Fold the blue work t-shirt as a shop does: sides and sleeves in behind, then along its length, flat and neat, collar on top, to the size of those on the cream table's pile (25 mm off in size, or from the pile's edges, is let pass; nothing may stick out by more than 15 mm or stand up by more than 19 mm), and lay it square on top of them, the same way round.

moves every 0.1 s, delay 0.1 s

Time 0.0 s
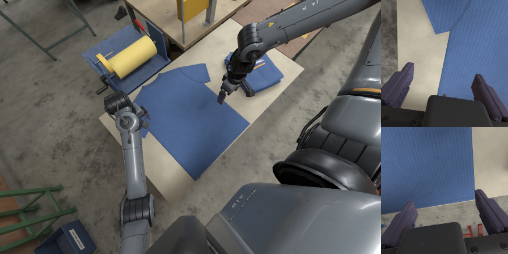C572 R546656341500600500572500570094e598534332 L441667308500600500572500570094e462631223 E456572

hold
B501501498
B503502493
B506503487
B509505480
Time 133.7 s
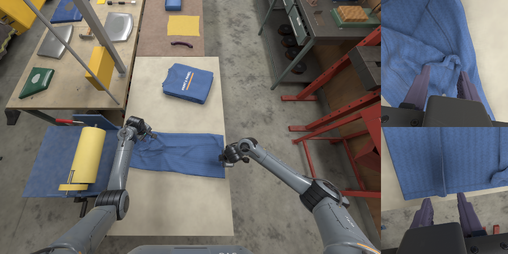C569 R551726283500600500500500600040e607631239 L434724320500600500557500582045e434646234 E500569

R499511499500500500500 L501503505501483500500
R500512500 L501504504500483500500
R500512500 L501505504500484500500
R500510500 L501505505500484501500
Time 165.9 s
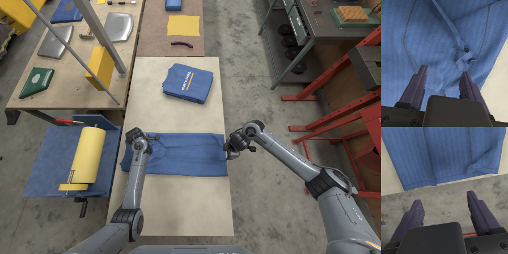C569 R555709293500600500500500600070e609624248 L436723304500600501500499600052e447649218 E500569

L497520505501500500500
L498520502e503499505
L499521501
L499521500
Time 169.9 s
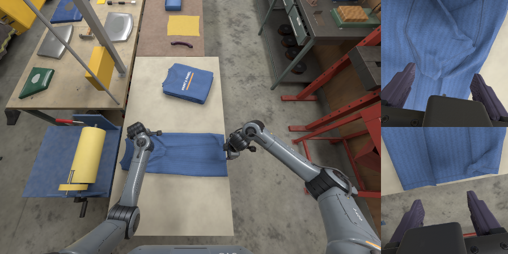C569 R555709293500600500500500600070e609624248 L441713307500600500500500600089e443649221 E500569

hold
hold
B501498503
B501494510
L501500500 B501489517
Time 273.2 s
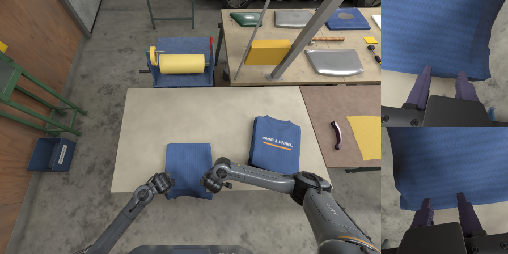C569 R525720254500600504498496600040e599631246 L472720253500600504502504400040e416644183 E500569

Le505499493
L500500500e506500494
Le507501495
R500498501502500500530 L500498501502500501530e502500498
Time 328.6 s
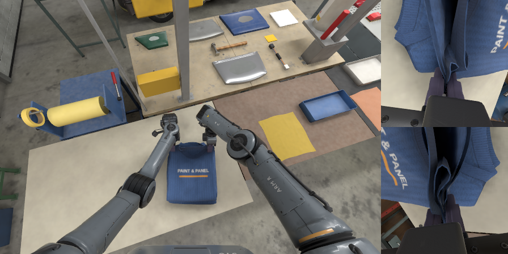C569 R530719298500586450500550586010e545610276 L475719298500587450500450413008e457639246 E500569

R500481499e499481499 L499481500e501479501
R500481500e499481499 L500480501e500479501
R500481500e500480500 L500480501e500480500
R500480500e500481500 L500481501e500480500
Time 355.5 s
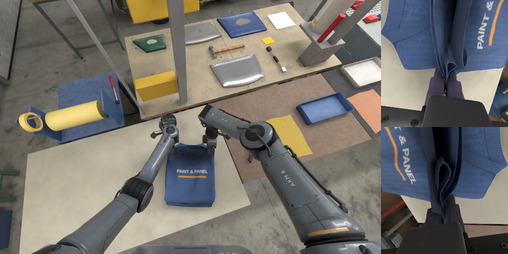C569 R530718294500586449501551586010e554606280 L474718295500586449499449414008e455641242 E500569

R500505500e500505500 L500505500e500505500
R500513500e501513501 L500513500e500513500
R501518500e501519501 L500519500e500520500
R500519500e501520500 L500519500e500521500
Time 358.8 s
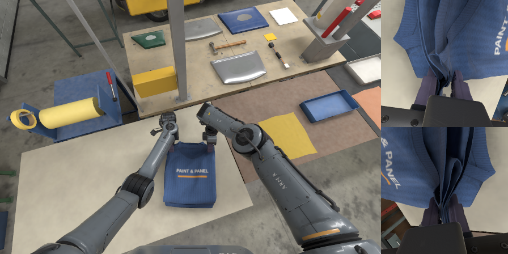C569 R530716298500585448500552585018e547607279 L474716299500586449500449414026e456639246 E500569

R500502503 L500502503
hold
hold
R500499502501500500500 L500498502
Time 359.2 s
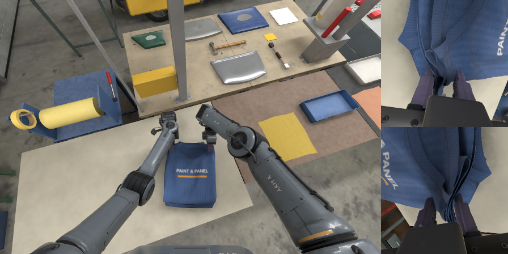C569 R530717299500585448500552585032e545608277 L474717300500586449500449414032e457638247 E500569

R500497504 L500497504501500500500
R500494507502500500500 L500495507502500500500
R500493509502500500500 L499493508502500500500
R501492510502500500500 L500491510502500500500
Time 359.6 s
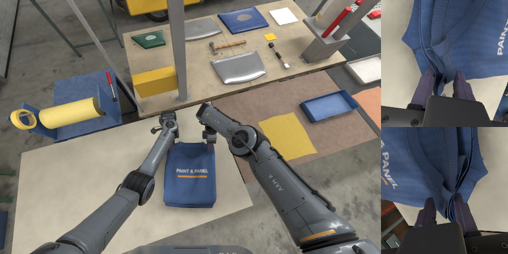C569 R530716300500586450500550586032e546607278 L474716301500586450500450414032e457638248 E500569

R500491509503500500500 L500491510503500500500
R501490508504500500500 L500490509504500500500
R500489508504500500500 L500490507504500500500
R500489507504500500500 L500490507504500500500
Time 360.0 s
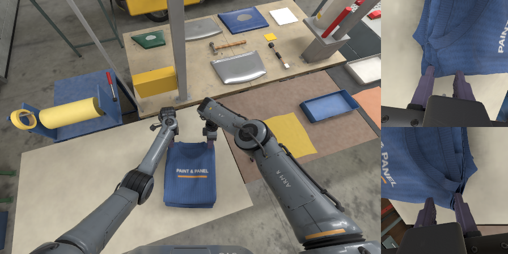C569 R530712305500589454500546589032e550603281 L474712306500589454500454411032e456638248 E500569

R499489507504500500500 L500489507504500500500
R500489506504500500500 L500489506504500500500
R500489506505500500500 L500489505505500500500
R500489505504500500500 L500490504504500500500
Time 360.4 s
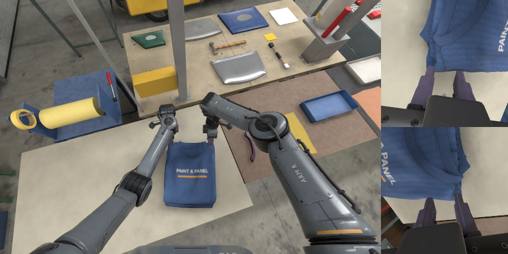C569 R530707308500591460500540591032e559598285 L474707309500592460500460408032e454639247 E500569

R500490503503500500500 L501491503503500500500
R500493502503500500500 L500493503503500500500
R500495501 L500495501
R500497500501500501500
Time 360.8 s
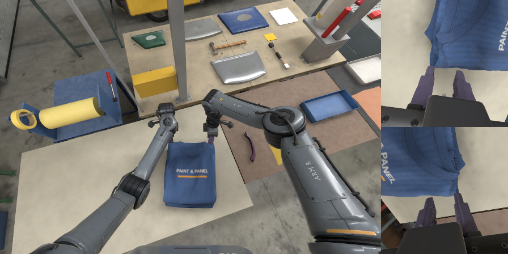C569 R530703309501594465500535594032e566594286 L474703310500594465500465406032e452640245 E500569

hold
L500500500
hold
hold
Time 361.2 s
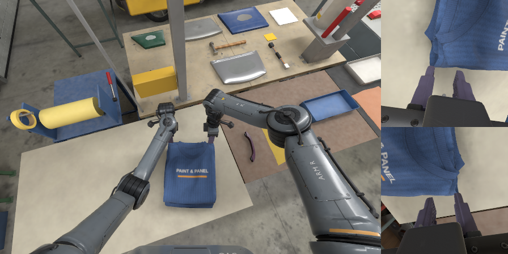C569 R530702309500594466499534594032e567593287 L474702310500594465500465406032e452640245 E500569

hold
R501498499 L500498498501500500500
R501495497501500499500e510500498 L499495496502500500500
R502491494503500500500e520497500 L498492494503500500500
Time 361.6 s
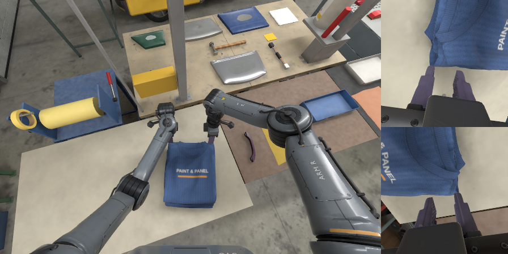C569 R530701309500594466500534594032e568593287 L474701310500594467500467406032e451641244 E500569

R502488492504500500540 L497488492503500500540
R504485490504500500540 L496486489504500500540
R504484487504501500540 L496484487505500500540
R505484486505501500540 L496485484505500500540
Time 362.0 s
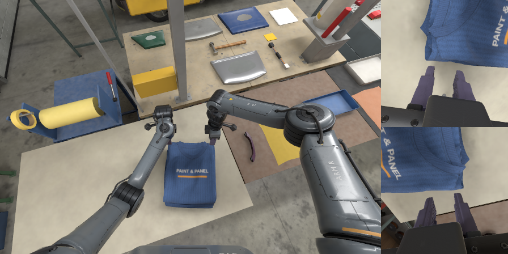C569 R531696305500596472500528596032e578590286 L473696306500596473500473404036e446644238 E500569

R504485486506500500540 L496486484505500500540e489508477
R504487485505500500540 L495488484505500500532e493508474
R505489484505500500500 L495489484505500500500e492506476
R505491484505500500500 L496490484505500500500
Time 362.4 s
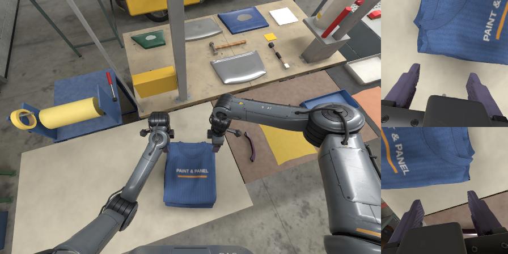C569 R533689299500598480500520598072e589586285 L471690299500598481500481402083e441647228 E500569

R504492484505500500500 L496492483505500500500
R504492483506500500500 L495493482506500500500
R505493481506500500500 L495493481506500500500
R505494480505500500500 L496494480505500500500
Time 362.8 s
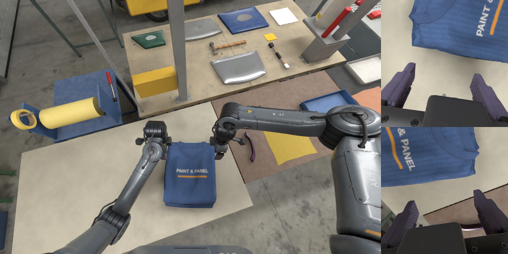C569 R535686291500599490500510599090e598584282 L469686291500599490500490401090e434649218 E500569

R504495481505500499500 L496495481505500500500
R503496483505500499500 L496496483505500500500
R503498485504500500500 L496497485504500500500
R503499489503500500500 L498498489503500500500
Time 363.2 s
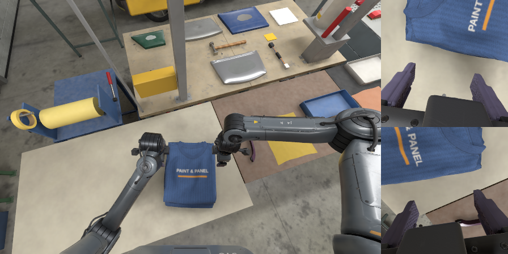C569 R537683283501600498500502600090e603584280 L467684283500600498500498400090e427649208 E500569

R502499493 L499499493502500500500
Re500497501 L499500497
R500500499
hold
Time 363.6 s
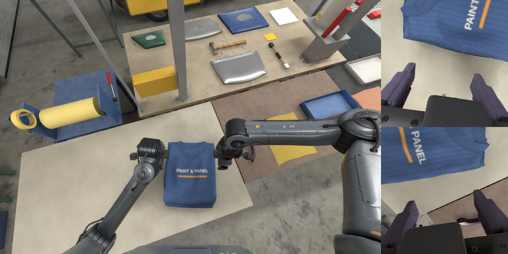C569 R538683280501600500500500600090e604584279 L467683280500600500500500400090e424649204 E500569

hold
R500500496 L500501496
R500501490 L500501490
R500502484 L500501484
R500502481501500501500 L500502481
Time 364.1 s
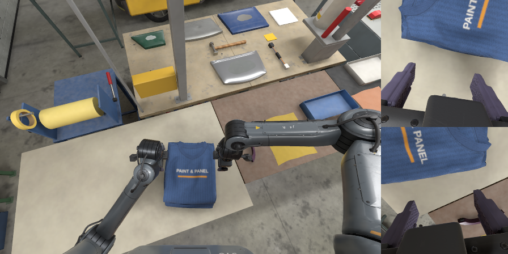C569 R538683278501600500500500600090e604584279 L466683278500600500500500400090e423649203 E500569

R501502481 L500502481
R501502481 L500502481
R500501484500499500500 L500501485
R499501488 L500501488
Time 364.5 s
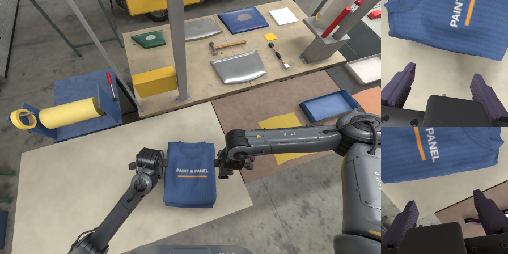C569 R538684270500600501500499600090e605586277 L466684270500600500500500400090e419647197 E500569

R500501494 L501500493e494498499
L500500498
hold
hold
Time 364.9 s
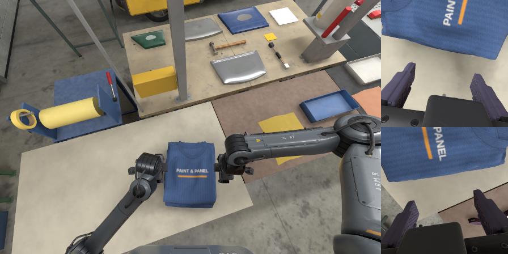C569 R538684267500600501500499600090e605587277 L466684267500600500500500400090e416646195 E500569

hold
hold
R499501496500500500460 L501502496500500500460
R498503492500500500460 L501504492500500500460
R496506487500500500460 L501506488500500500460
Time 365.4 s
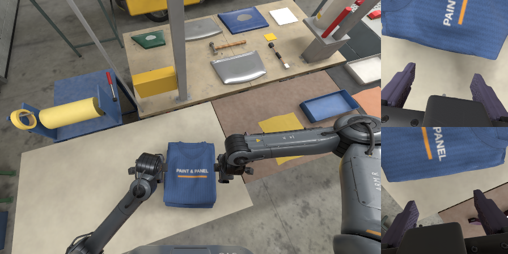C569 R538685266500600501500499600090e605587277 L467685266500600500500500400090e416646194 E500569

R495508483500500500460e492508502 L502508485
R495511479500500500469e490510502 L502511480
R495514477 L502514478499500500460
R495516477 L503516478
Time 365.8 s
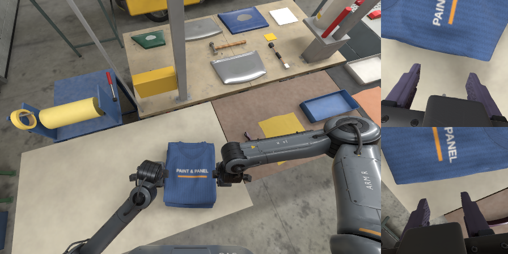C569 R536688259500600501500499600050e602591278 L467688259500600500500500400067e413644190 E500569

R494516478 L503517479
R494517480499501500500 L502518480
R495519482 L502518482
R496519483 L503519484
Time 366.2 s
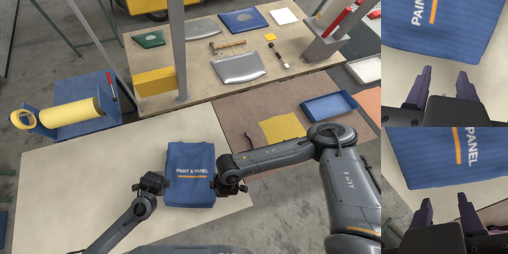C569 R533695249500600500500500600042e597599277 L468696250500600499500499400041e410642183 E500569

R496519484 L502519485
R497520486 L502520487
R497521488 L502521489
R498522489e494513494 L503522490
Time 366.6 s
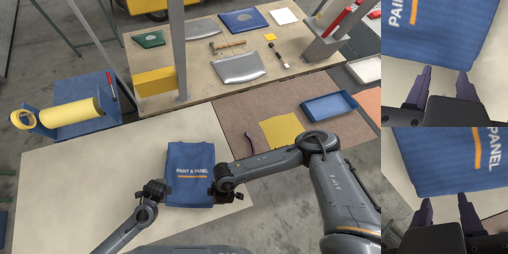C569 R531704242500600500500500600042e594607274 L470705243500600499500499400041e411640178 E500569

R497523491e494512495 L502523491
R497521493e496511494 L501521493
R499518495 L501517495
R500514497 L501513497
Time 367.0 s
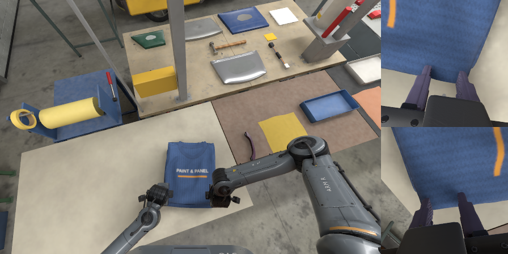C569 R530714238500600500500500600042e592613271 L470714239500600499500499400041e415640173 E500569

R499509498 L501509498
R499504499 L500505499
hold
L500500500
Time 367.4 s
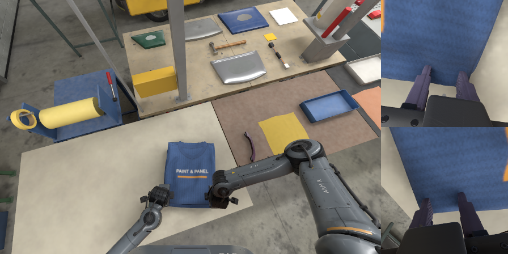C569 R530719237500600500500500600042e591615269 L471719238500600499500499400041e418640171 E500569

hold
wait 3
R500501500 L500501500
R500502500
R500502499 L500501500
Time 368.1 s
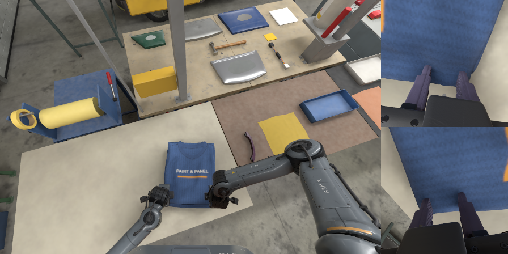C569 R530719237500600500500500600042e591615269 L471719238500600499500499400041e418640171 E500569

hold
R500502500 L500502500
hold
hold
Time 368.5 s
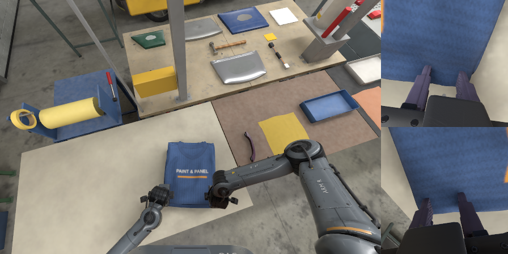C569 R530719237500600500500500600042e591615269 L471720238500600499500499400041e418640171 E500569

R500501500
R500502500 L500501499
L500502499
R501502499
hold
